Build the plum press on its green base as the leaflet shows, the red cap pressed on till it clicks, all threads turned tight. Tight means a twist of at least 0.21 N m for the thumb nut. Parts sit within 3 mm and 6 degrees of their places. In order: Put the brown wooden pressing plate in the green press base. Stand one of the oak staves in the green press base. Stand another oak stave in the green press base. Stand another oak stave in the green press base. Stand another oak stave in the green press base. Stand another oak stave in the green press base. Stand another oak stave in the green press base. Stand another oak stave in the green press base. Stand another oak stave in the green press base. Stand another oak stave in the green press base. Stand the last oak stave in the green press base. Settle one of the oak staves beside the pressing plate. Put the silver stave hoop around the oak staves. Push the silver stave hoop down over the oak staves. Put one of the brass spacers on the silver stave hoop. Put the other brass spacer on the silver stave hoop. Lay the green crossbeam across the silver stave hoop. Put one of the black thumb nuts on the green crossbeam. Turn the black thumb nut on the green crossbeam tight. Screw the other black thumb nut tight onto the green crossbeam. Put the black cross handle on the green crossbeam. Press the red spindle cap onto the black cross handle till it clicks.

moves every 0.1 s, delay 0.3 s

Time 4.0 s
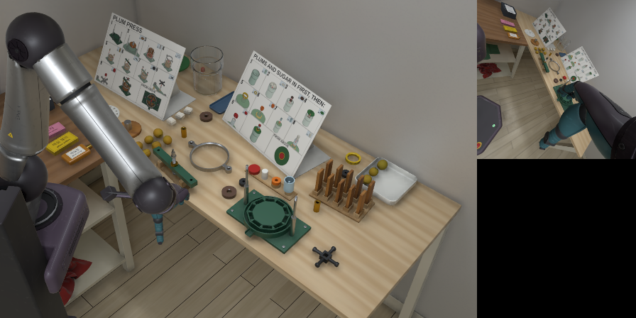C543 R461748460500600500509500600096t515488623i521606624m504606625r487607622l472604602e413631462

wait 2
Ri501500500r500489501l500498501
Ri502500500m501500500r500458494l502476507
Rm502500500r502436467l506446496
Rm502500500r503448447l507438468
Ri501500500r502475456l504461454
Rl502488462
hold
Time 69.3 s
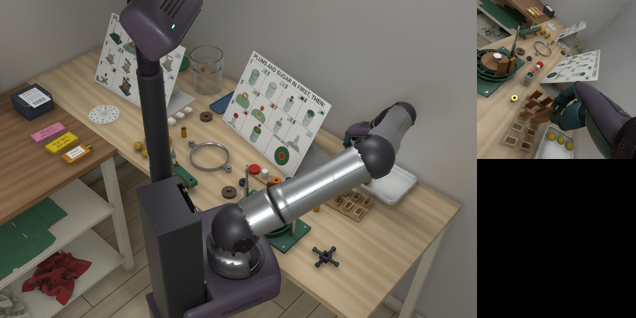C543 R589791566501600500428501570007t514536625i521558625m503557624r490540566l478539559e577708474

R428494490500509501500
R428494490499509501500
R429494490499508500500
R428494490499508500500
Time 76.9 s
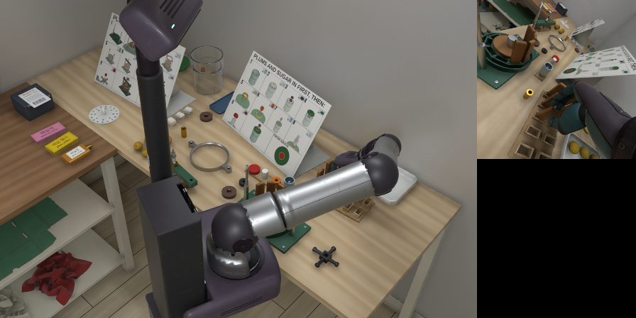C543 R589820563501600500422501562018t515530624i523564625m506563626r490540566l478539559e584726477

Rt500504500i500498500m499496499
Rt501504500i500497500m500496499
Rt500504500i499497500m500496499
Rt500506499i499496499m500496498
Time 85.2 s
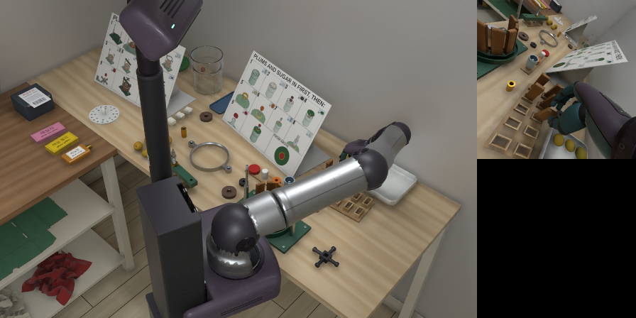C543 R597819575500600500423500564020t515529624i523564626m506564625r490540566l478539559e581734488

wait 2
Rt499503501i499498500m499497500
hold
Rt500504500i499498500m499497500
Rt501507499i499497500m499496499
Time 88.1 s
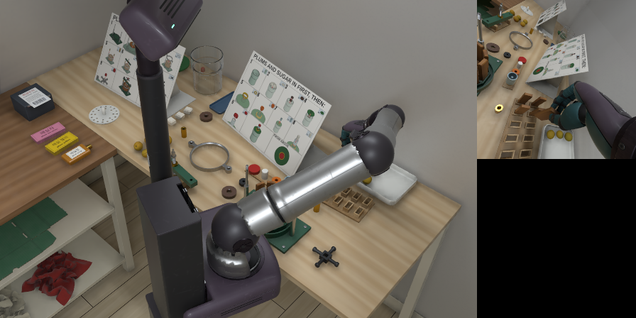C543 R591793573501600503454497589006t514535625i521557625m503556624r490540566l478539559e576705473

R473493490506525502500
R473495490506524502500
R473496489506524503500
R473496489505524503500
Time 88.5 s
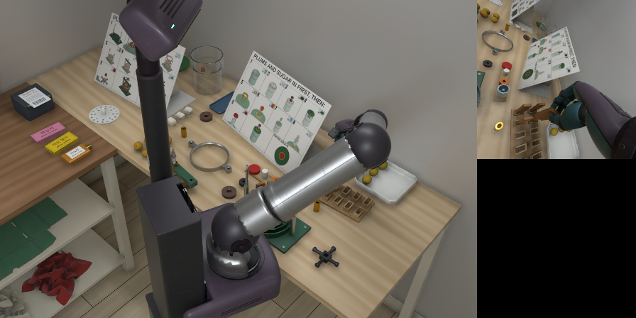C543 R583790571501600509479491597006t514535625i521557625m503556624r490540566l478539559e570694467

R472496489505525503500
R472496490505525503500
R472496490504525504500
R473496490504525504500
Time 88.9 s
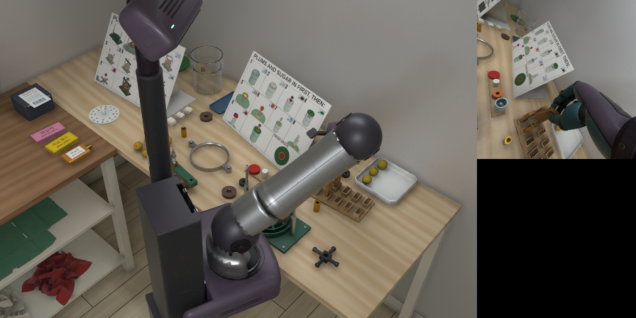C543 R574789568501599515506485599006t514535625i521557625m503556624r490540566l478539559e563686466

R473496490503525505500
R473496490503524505500
R473495490502524505500
R473495490501525505500
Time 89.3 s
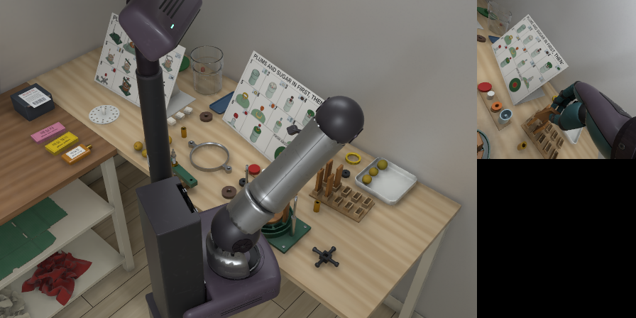C543 R566788565501598519533482593006t514535625i521557625m503556624r490540566l478539559e552677469

R473495491500525505500
R473495491499525505500
R473495491499525505500
R473495491498525505500
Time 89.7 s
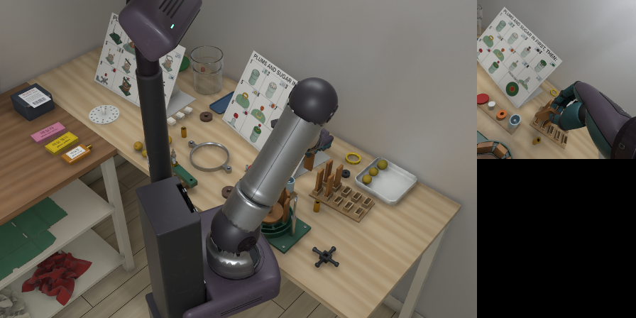C543 R558787563500598520554483582006t514535625i521557625m503556624r490540566l478539559e541672474

R473495491497525505500
R473495491496525505500
R472496490495524505500
R472497490495524505500
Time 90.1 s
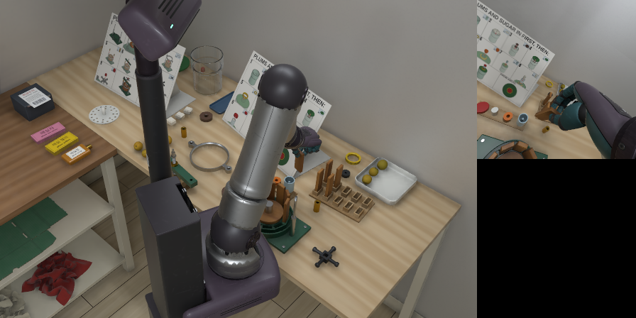C543 R550785561500598519575487565006t514535625i521557625m503556624r490540566l478539559e526668479

R472497491495524505500
R472497491494525504500
R472496491494525504500
R472496491494525503500
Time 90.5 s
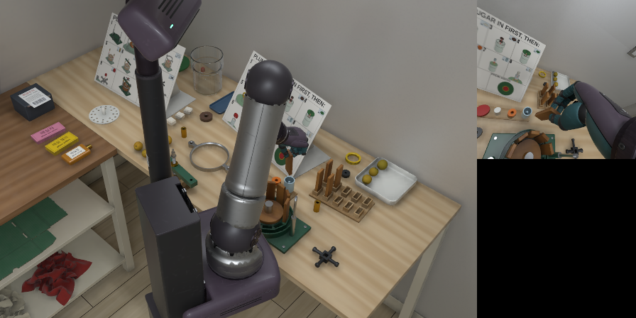C543 R541784558500599515591494540006t514535625i521557625m503556624r490540566l478539559e518666481

R472496491494525503500
R472497491495525503500
R472497492495525503500
R472498492496525502500
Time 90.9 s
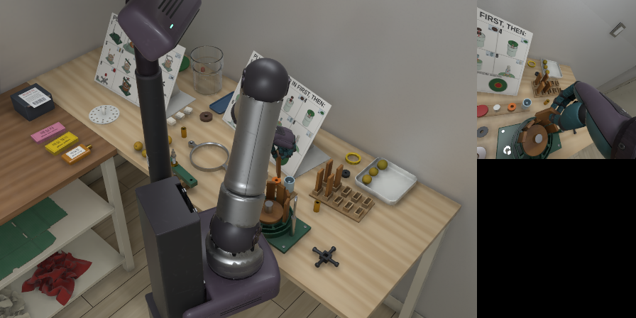C543 R533783555499600509599499514006t514535625i521557625m503556624r490540566l478539559e517667484

R472499491496525502500
R472501491497525501500
R473507491498525501500
R476513492499524500500
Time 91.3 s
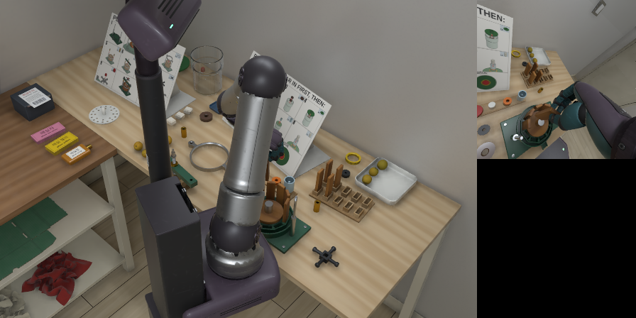C543 R525782553499600505599502490006t514535625i521557625m503556624r490540566l478539559e516669488

R484518494499517500500
R491520496
R497515498
hold
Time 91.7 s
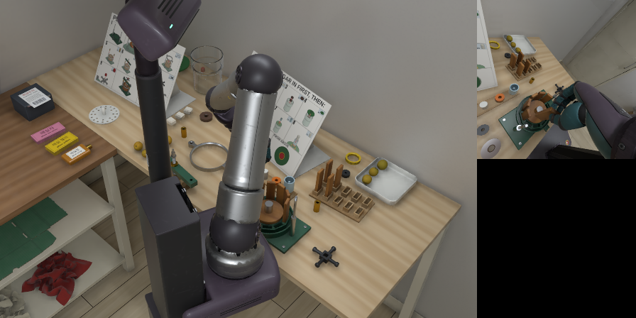C543 R516786551499600504592502462006t514535625i521557625m503556624r490540566l478539559e514673497

hold
hold
hold
R501504499500497503500
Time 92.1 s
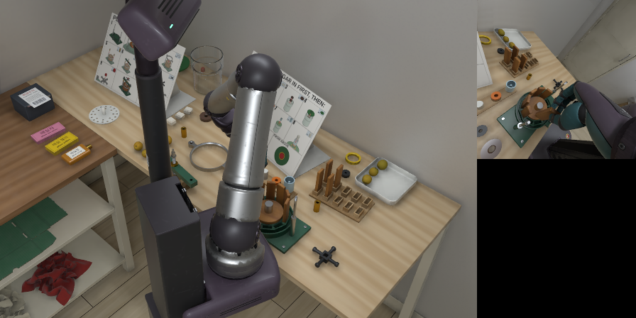C543 R515790550499600503591502459006t514535625i521557625m503556624r490540566l478539559e514675500

R503510500500494505500
R503523499500494505500
R502536499e502514520
R501546499
R500549500
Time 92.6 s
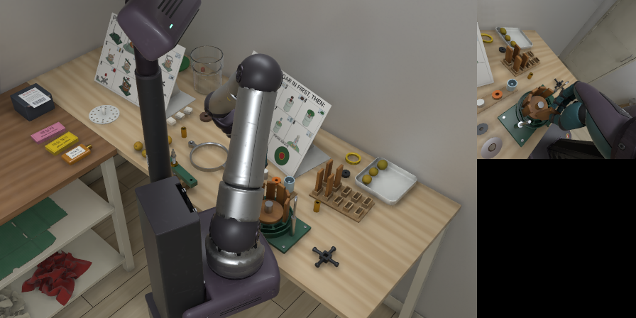C543 R516791551496600503592505462006t514535625i521557625m503556624r490540566l478539559e516676501

R500543499
R500534499
R500525498
R499521498
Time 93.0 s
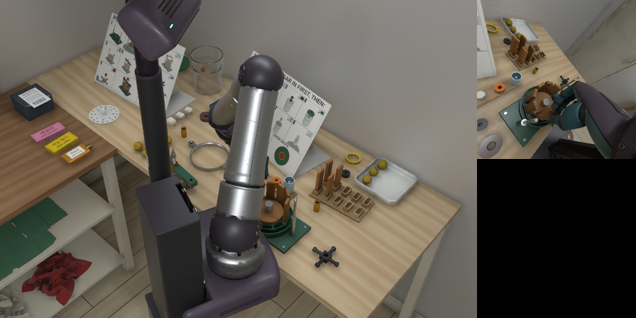C543 R516805551494600502593506464006t514535625i521557625m503556624r490540566l478539559e516683510

R499519499
R500517499
R500512499
hold
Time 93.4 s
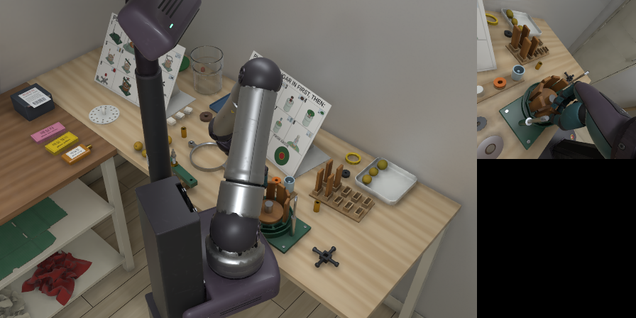C543 R516814551494600503593507464006t514535625i521557625m503556624r490540566l478539559e516688515

hold
hold
Rt499502499i500497499m501497499
R500498499t500501500i500499500m500499500
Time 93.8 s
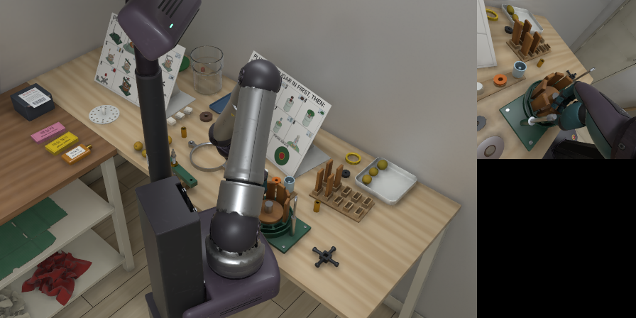C543 R516818551494600503593507464006t514535625i521557625m503556624r490540566l478539559e516689517

R501487499500498500500t500499500i500501500m500501500
R502476499500494500500t500498500i500504500m499504500
R507473500500488500500t500496499i499506500m499506500
R511478502500482499500t500494499i501507500m501507500
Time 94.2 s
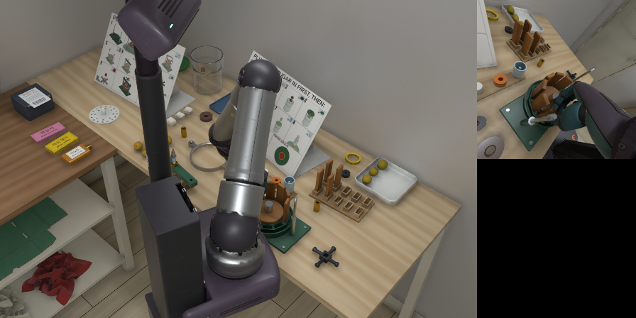C543 R516817551494600503593507465008t514533626i521557625m504556624r490540566l478539559e516689516

R515486503500478499500t501496499i502503501m502504501
R517491504500475499500t501499500e502488485
R519494505500474499500i502500501m502501501
R520495505501474499500i501500500
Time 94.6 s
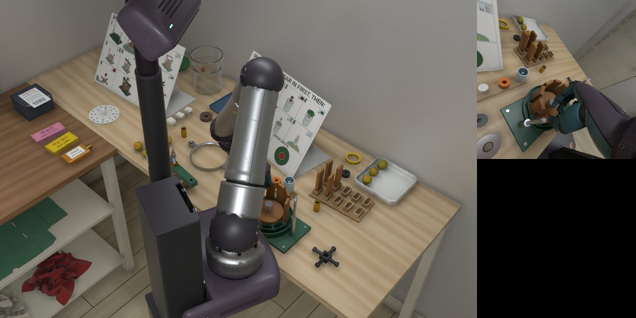C543 R519810552494600502598506480020t514529624i522564625m504563624r490540566l478539559e517683510

R521497505501475499500
R520498505501475499500
R520499505500475499500
R520499504500475499500
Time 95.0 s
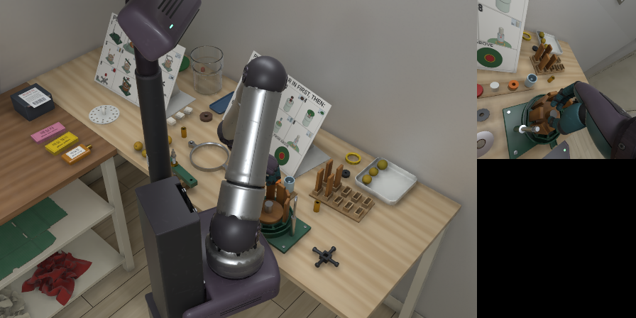C543 R525809554495600500600505508020t515529625i523563625m506564625r490540566l478539559e519680506

R520499504501475499500
R520499504501474500500
R520500504501474500500
R520500504500474499500
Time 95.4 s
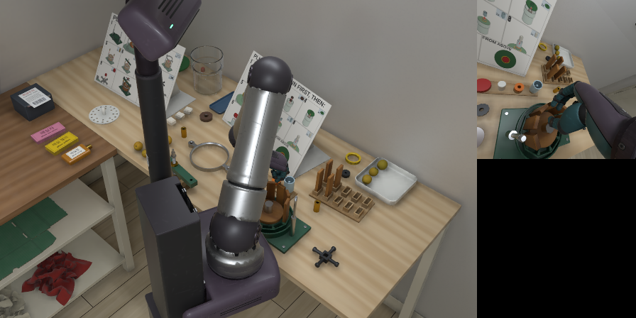C543 R531809555496600499595505531020t515529625i523563625m506564625r490540566l478539559e521679503

R520500504501474499500
R520500504501475499500
R520500504501475500500
R519500504501475500500
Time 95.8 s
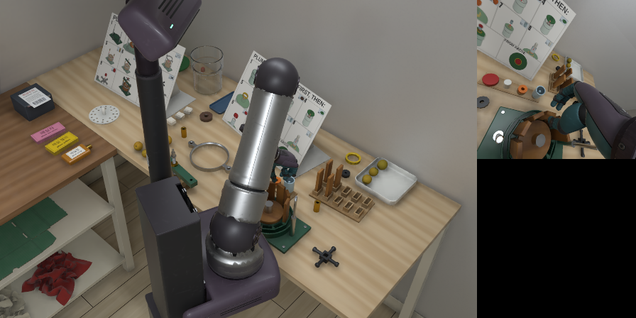C543 R538809557497600498580504560020t515529625i523563625m506564625r490540566l478539559e525677499

R520500504501475500500
R520500504501474499500
R520500504501474499500
R520500504501474499500
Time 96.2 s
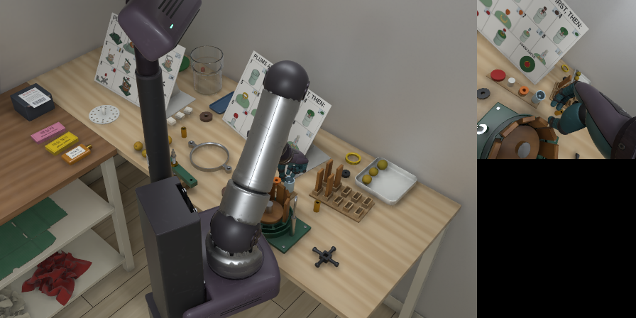C543 R544809559497600498561503579020t515529625i523563625m506564625r490540566l478539559e532678496

R520499504501475500500
R520499504501475500500
R520499504501475500500
R521499504501474500500
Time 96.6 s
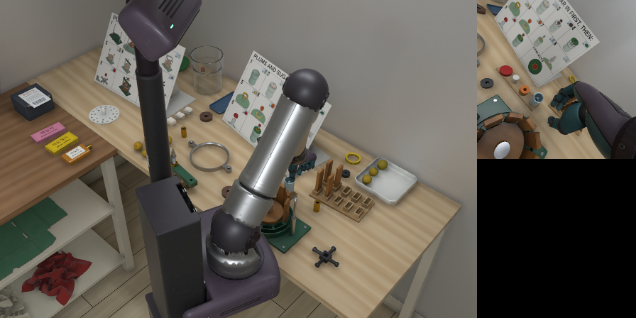C543 R551809561499600498537502593020t515529625i523563625m506564625r490540566l478539559e543680491

R521499505501474500500
R521500505501474500500
R521500504501475500500
R521500504501475500500
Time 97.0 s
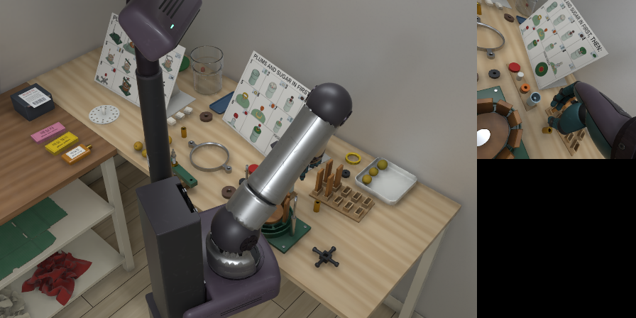C543 R557809563499600498510502600020t515529625i523563625m506564625r490540566l478539559e555685484

R521500504501475500500
R521500504501475500500
R520500504501475500500
R520499504501475500500
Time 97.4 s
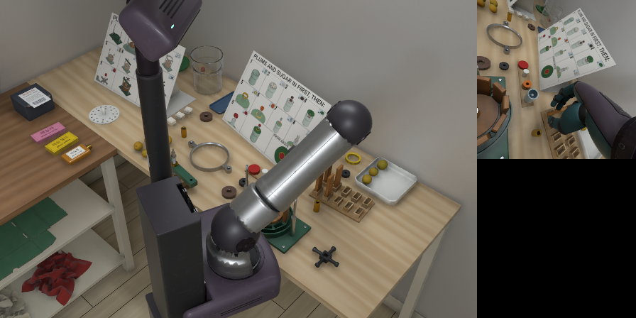C543 R564810565500600498482501598020t515529625i523563625m506564625r490540566l478539559e565693479

R520499504501474500500
R521499505501474501500
R521500504501474501500e514528508
R521500504501475501500e512528511
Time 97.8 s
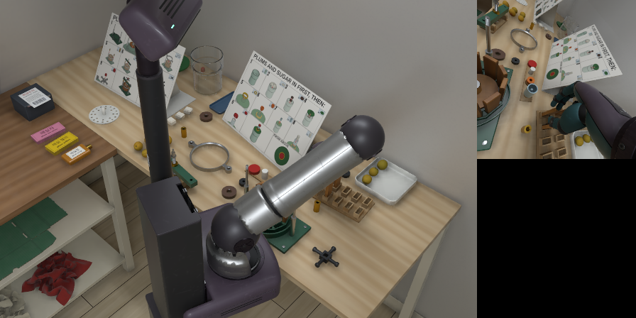C543 R569810566500600499459501591020t515529625i523563625m506564625r490540566l478539559e571699477

R520500504501475500500
R519501504501476500500
R514507503501482500500
R508513501500490500500
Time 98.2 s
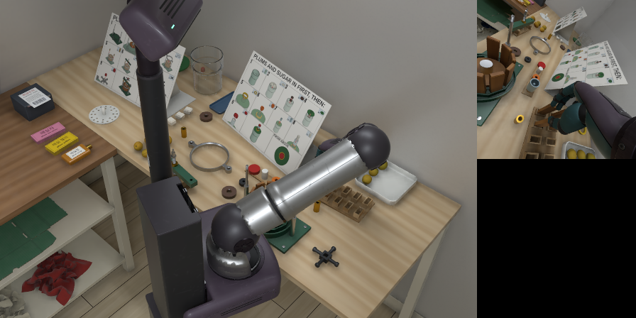C543 R577810568500600500433500574020t515529625i523563625m506564625r490540566l478539559e577710480

R503512500
R500508499
hold
hold
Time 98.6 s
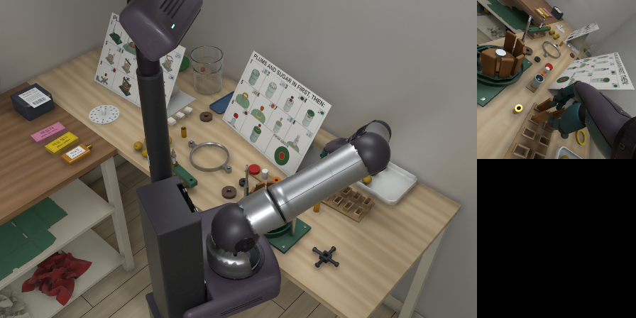C543 R580813569499600501422499563020t515529625i523563625m506564625r490540566l478539559e578716483

hold
hold
R500509499
R500517500500500499500
R500520500
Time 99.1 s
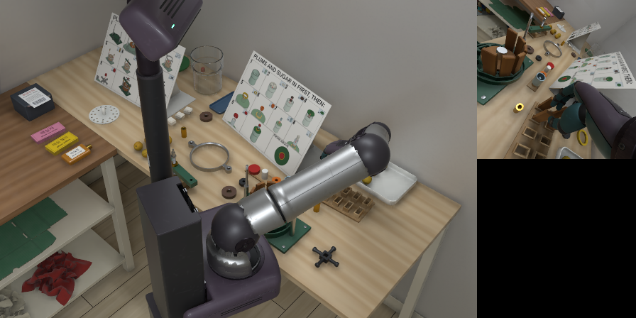C543 R580814569500600501422499563020t515529625i523563625m506564625r490540566l478539559e578717483

R500516500
R500510499
R500504498500500500500
hold
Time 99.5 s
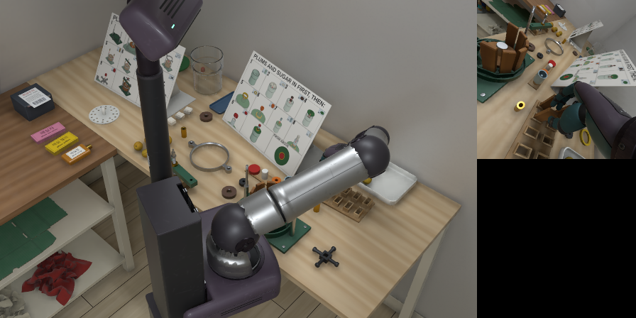C543 R581819570500600500422500563020t515529625i523563625m506564625r490540566l478539559e579719484

hold
Rt500505500i498498500m499497500
hold
Rt500505500i499498500m499497500
Rt501506500i500498500m499496499
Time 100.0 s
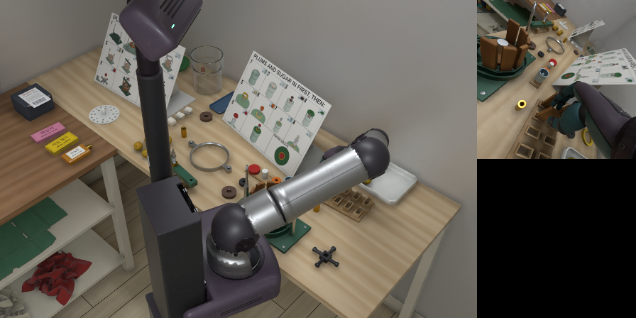C543 R581820570500600500422500563019t515529625i523563625m506564625r490540566l478539559e579721485

Ri500497500m499496499
Rt500503500m499496499
Rt500502499i499496499m499496498
Rt499501499i499496499m499496498
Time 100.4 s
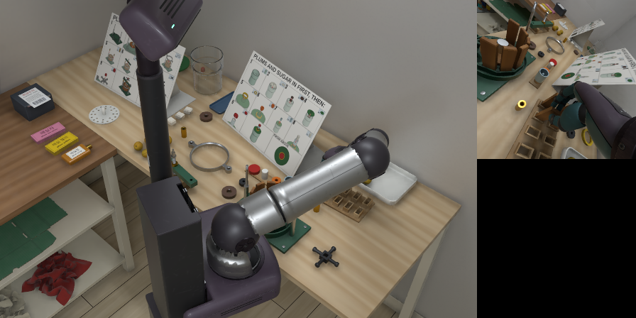C543 R581820570500600500422500563009t515536625i522561625m505560625r490540566l478539559e579721485

Ri499496499m500495498
Rt499504499
Rt500507498
Rt500510497m501496499
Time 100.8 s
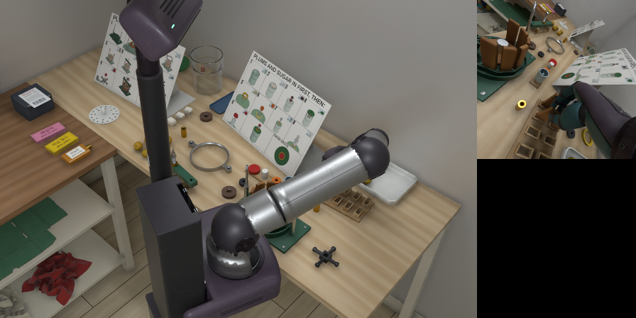C543 R581820570500600500422500563008t515535625i521558625m503557624r490540566l478539559e579721485

hold
hold
R500485499
R498469498500501500500
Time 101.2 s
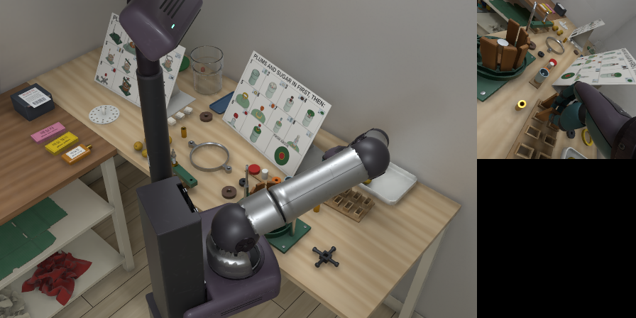C543 R581820570500600500422500563006t515536625i521558625m504556624r490540566l478539559e579721485

R492452493500503500500t499504499m500495497
R484444486499505500500t499506499
R473445477499508500500t499505499
R463451469499510500500
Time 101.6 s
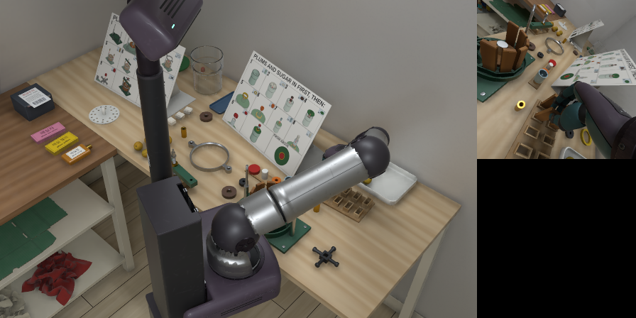C543 R581815570500600500422500563006t515536625i521558625m504556624r490540566l478539559e578716483

R455460462499511500500t499508498
R450469458499512500500t499509498
R447476455499512500500
R446481454498512500500
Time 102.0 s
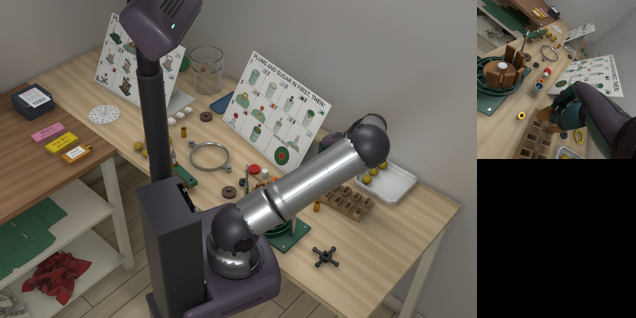C543 R572799563501600500428501569007t515535625i521558625m504555623r490540566l478539559e572698473

R445483453498512500500
R445484453498512500500
R445484454499512500500
R448487456499512500500
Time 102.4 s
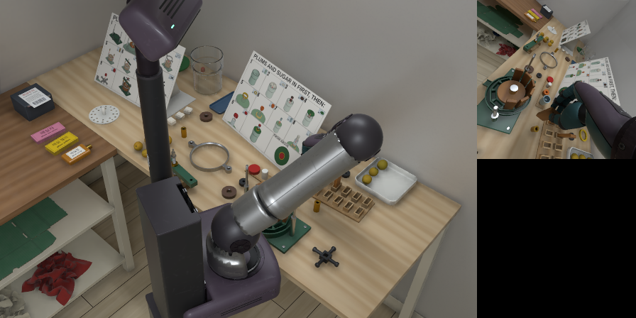C543 R556791549501600498438502578006t515536625i521558625m504556623r490540566l478539559e561683461

R462498467499509500500
R478509480
R491511491
hold
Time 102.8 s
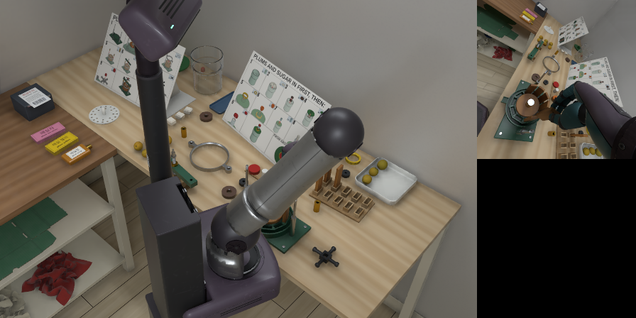C543 R540786536501600497448503586006t515536625i521558625m504556623r490540566l478539559e547673451

hold
hold
hold
R499500499
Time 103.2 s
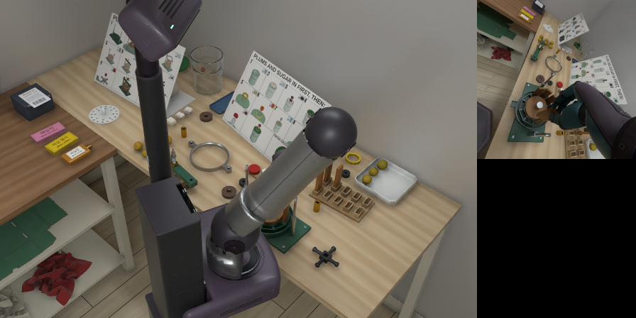C543 R536789532501600496451503587006t515536625i521558625m504556623r490540566l478539559e548673451

R499500499500499500500
R498500499497493500500
R498501498495487500500
R498504499495487499500
R499510498
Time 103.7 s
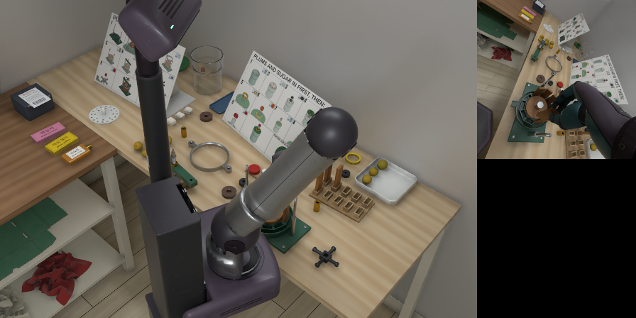C543 R536789532501600496450504586006t515536625i521558625m504556623r490540566l478539559e548673451

R499523499
R499536498
R499546498
R499549499
